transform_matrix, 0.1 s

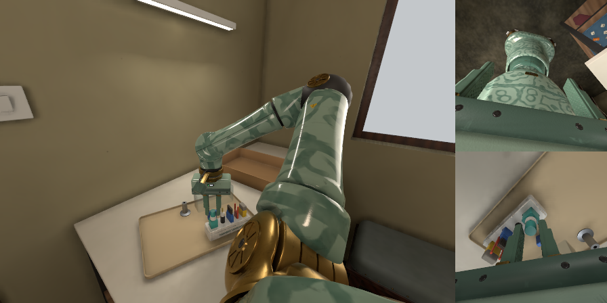R 278 -541 96, 0 0 -100, 99 13 0, 24. L 325 35 235, -12 -1 -99, 0 -100 1, 110. Base. Head -81 21. Camera 157 -92 470, 15 -92 -36, -99 -16 0
right matrix: -0.133 0.991 -0.004 0.278 0.991 0.133 0.001 -0.541 0.001 -0.004 -1.000 0.096; gripper: 0.024
left matrix: 0.992 0.002 -0.123 0.325 0.001 -1.000 -0.007 0.035 -0.123 0.007 -0.992 0.235; gripper: 0.110
base: 0.000 0.000 0.000
head: -1.407 0.363

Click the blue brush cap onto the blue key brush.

right matrix: -0.159 0.987 -0.004 0.279 0.987 0.159 0.001 -0.545 0.002 -0.004 -1.000 0.116; gripper: 0.027
